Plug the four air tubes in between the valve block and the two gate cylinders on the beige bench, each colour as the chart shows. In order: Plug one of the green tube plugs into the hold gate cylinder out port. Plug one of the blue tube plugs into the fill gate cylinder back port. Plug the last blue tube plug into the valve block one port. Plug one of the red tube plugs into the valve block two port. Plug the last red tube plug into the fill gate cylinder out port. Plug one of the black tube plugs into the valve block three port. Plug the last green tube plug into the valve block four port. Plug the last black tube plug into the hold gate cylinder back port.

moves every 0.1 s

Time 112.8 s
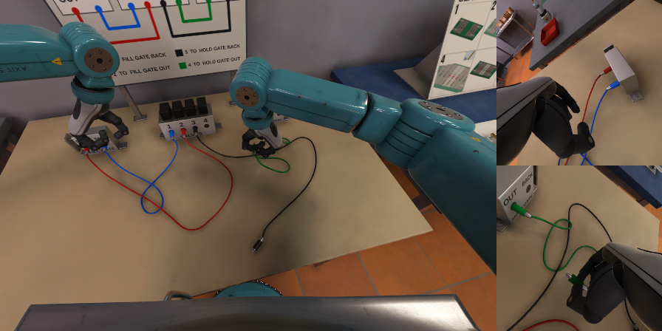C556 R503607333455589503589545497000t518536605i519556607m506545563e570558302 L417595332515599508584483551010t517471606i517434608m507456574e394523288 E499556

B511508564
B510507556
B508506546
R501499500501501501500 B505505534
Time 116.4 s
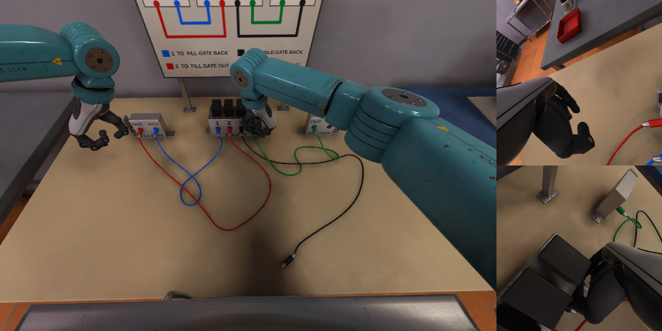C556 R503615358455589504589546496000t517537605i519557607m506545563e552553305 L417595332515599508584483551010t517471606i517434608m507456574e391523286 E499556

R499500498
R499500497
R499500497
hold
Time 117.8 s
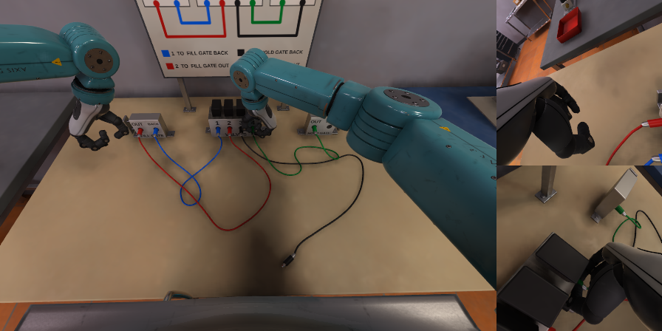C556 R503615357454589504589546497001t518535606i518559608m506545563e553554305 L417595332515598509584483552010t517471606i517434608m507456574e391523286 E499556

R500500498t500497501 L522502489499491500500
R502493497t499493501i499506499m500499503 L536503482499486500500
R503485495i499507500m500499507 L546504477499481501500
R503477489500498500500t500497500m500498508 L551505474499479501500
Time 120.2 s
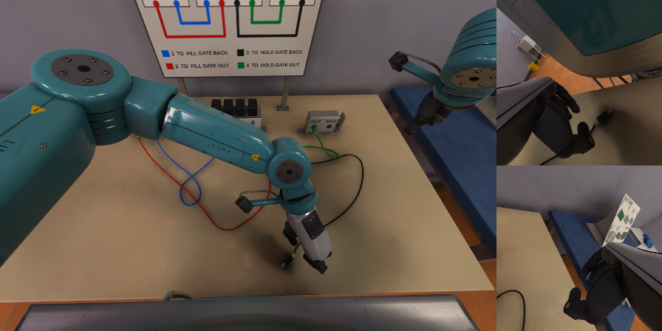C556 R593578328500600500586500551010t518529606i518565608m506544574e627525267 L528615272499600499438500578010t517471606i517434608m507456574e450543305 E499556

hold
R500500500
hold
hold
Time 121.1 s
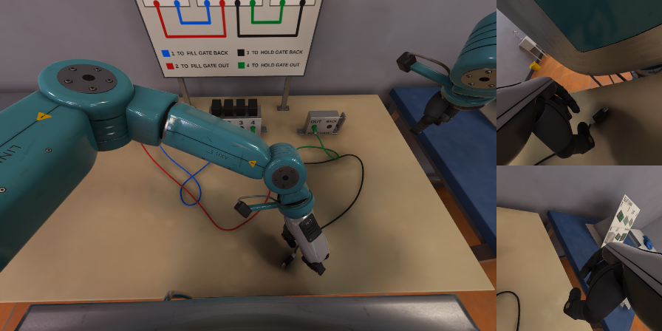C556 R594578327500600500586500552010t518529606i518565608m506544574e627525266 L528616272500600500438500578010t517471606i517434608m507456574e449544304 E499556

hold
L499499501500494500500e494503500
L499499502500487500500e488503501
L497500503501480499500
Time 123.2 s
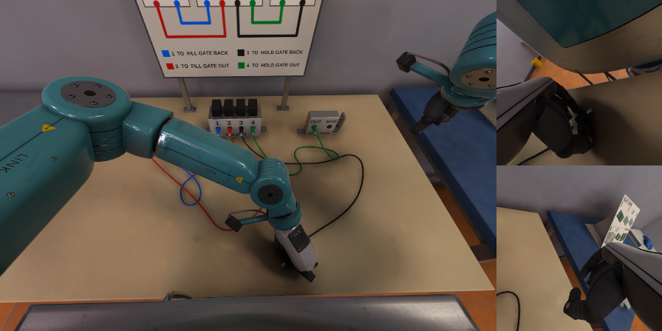C556 R594578327500600500586500552010t518529606i518565608m506544574e627525266 L524623270500600500434500576010t517471606i517434608m507456574e445550304 E499556

hold
L500502501
Li500500501
hold
Lt500498500i500502501
Lt500496500i500504501
L500502501500499501500
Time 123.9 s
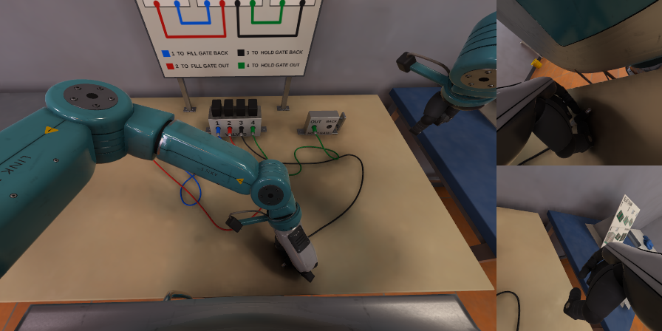C556 R594578327500600500586500552010t518529606i518565608m506544574e627525266 L524624270500600500435500576007t517469606i518437607m507456574e445551304 E499556

Lt500496500i500504500
L499502501i500504500
Li500504500
L499502501500500500500t500498500i500504501
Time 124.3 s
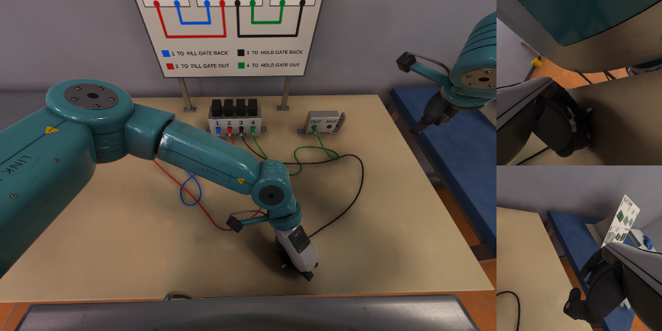C556 R594578327500600500586500552010t518529606i518565608m506544574e627525266 L524624270500600499434500576002t517466606i518441607m507456574e446551304 E499556

Lt500500499i500502499
Lt501492495i501508495m500500498
Lt502485491i503514491m500500497
L499500501t502483490i503515491
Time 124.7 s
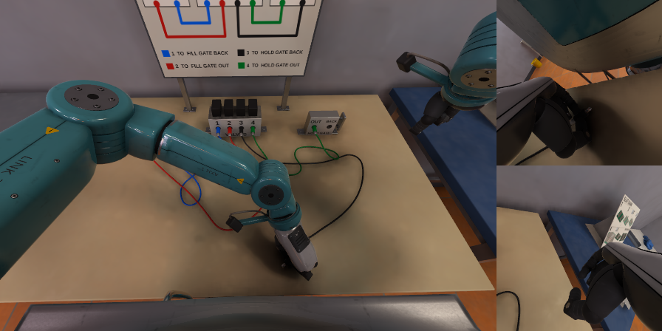C556 R594578327500600500586500552010t518529606i518565608m506544574e627525266 L524624270500600499435500576000t518464604i519443606m507456572e446551304 E499556

L499490500500502500500t502483491i503516492m500500497
L497479502501505500500i503516491m500500497
L488472511501513500500t503483491i503517490m500500497
L478471520499521500500m500500497
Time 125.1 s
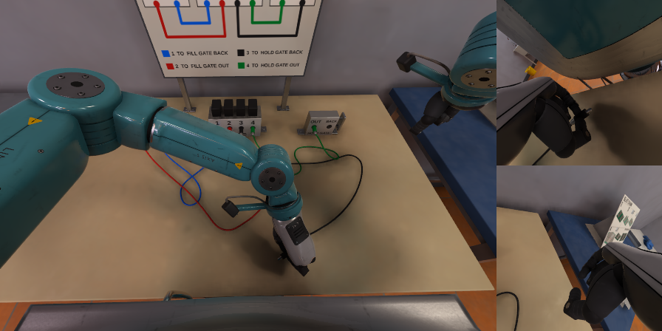C556 R594578327500600500586500552010t518529606i518565608m506544574e627525266 L520615273500600500445500584000t517463605i519443607m507456568e444547304 E499556

L469478528498525500500m500500497
L465487532499527500500
L463493534499527501500m500500497
L462496534498526502500
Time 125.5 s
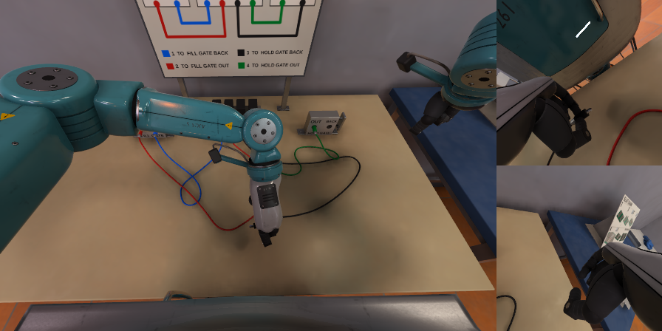C556 R594578327500600500586500552010t518529606i518565608m506544574e627525266 L506610286500600498481502598000t518463605i519443607m507456565e437545305 E499556

L461499535498526502500
L461499535499527502500m500499498
L461499535499527502500
L462499535499526502500
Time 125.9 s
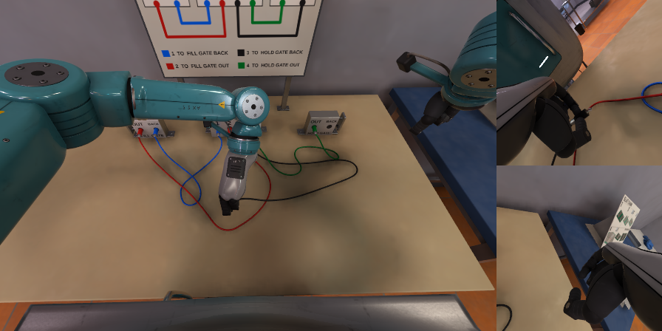C556 R594578327500600500586500552010t518529606i518565608m506544574e627525266 L489609301497600496520504598000t518463605i519443607m507455563e435544305 E499556

L461499535500526502500
L461499534500527503500
L461499535500527503500
L462499535500526502500e498485501
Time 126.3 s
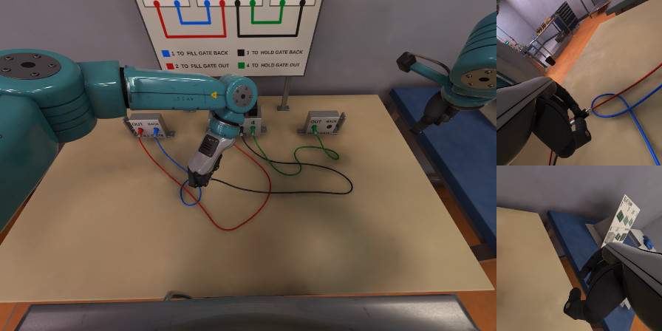C556 R594578327500600500586500552010t518529606i518565608m506544574e627525266 L473608315494600497555506583000t518463605i519443607m507455563e434541305 E499556

L461499535501526502500e496481501
L462499534501526502500e494485500
L469499527501521501500
L477499520501515501500
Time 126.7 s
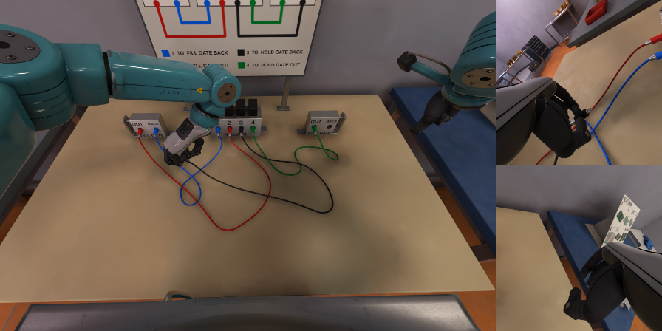C556 R594578327500600500586500552010t518529606i518565608m506544574e627525266 L459608328492600500579506561000t518463605i519443607m507455563e432535305 E499556

L487500511501509501500
hold
hold
hold
B501498497
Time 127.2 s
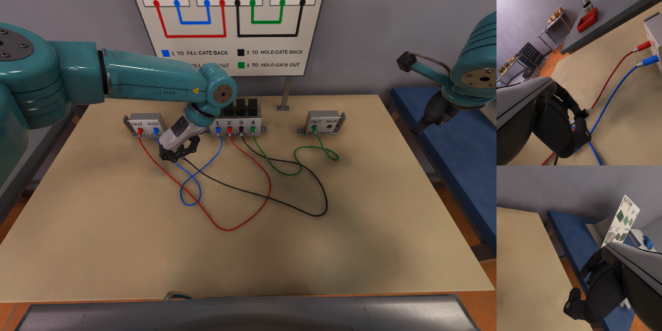C556 R594578327500600500586500552010t518529606i518565608m506544574e627525266 L456608330491600501582507557000t518463605i519443607m507455563e430534305 E499556

B502493487
B503485472
B504477458
B504470447
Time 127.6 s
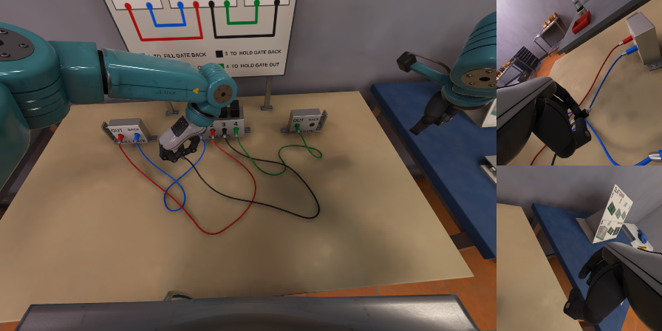C556 R594578327501600500586499552010t518529606i518565608m506544574e628525266 L457608330492600501582506557000t518463605i519443607m507455563e431534305 E499556

B505465439
B506462433
B506461429
Lt503483491i504517488 B505461429
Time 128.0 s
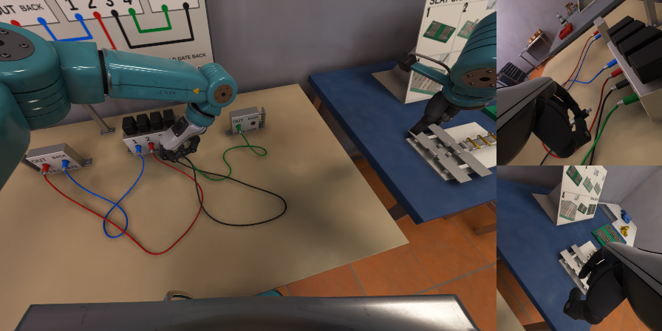C556 R594578327500600500586500552010t518529606i518565608m506544574e627525266 L456608329491600501582507557000t518463605i519443607m507455563e431534304 E499556

B505462433
B505466439
B504472448
B503478460
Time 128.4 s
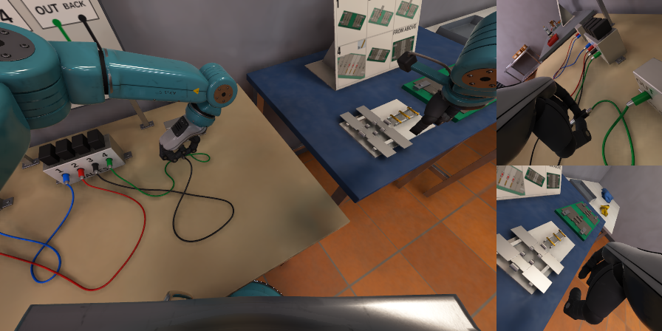C556 R594578327500600500586500552010t518529606i518565608m506544574e627525266 L456608329491600501582507557000t518463605i519443607m507455563e430534304 E499556

B503485473
B502493487
hold
hold
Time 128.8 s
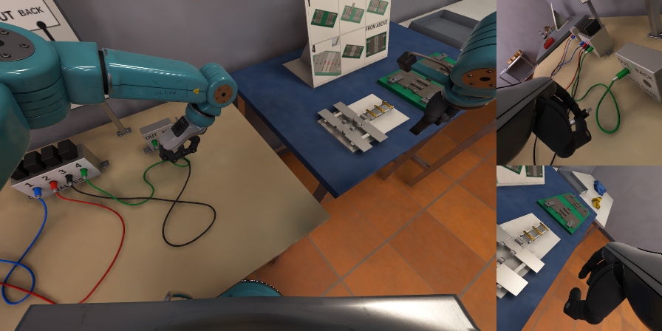C556 R594578327500600500586500552010t518529606i518565608m506544574e627525266 L456608329491600501582507557000t518463605i519443607m507455563e430534305 E499556

hold
hold
hold
hold
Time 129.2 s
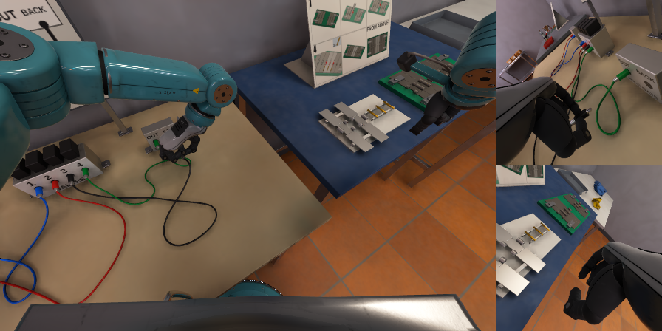C556 R594578327500600500586500552010t518529606i518565608m506544574e627525266 L456608329491600501582507557000t518463605i519443607m507455563e430534305 E499556

L496503507
L491506515
L486510524500501500500
L482513530
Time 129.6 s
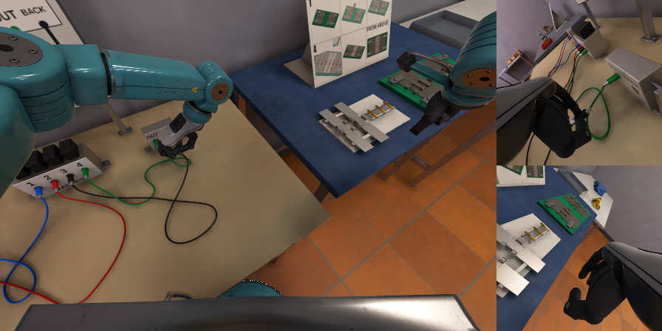C556 R594578327500600500586500552010t518529606i518565608m506544574e627525266 L453610335491600501582507556000t518463605i519443607m507455563e432536305 E499556

L483514528
L486512523
L489508518
L492505513
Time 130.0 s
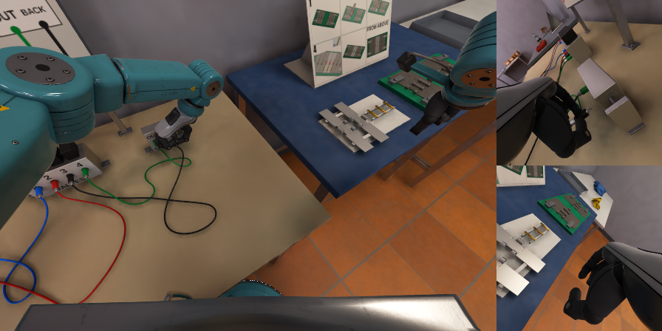C556 R594578327500600500586500552010t518529606i518565608m506544574e627525266 L447615346492600500582507556000t518463605i519443607m507455563e436542305 E499556

L494502509
L496501507
L497500505
L497500505
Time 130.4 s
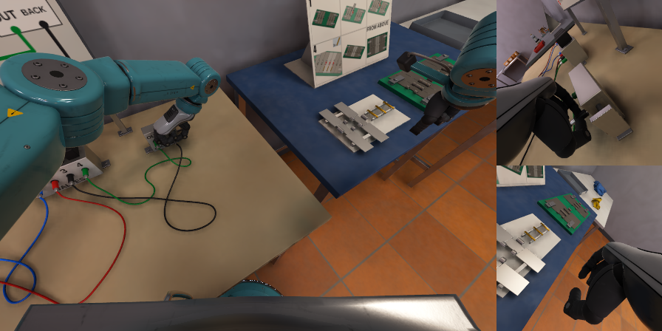C556 R594578327500600500586500552010t518529606i518565608m506544574e627525266 L445615349492600501583507556000t518463605i519443607m507455563e438543305 E499556

L497500505500498500500
L496500506500496500500
L496499507501496500500
L496499508501496500500
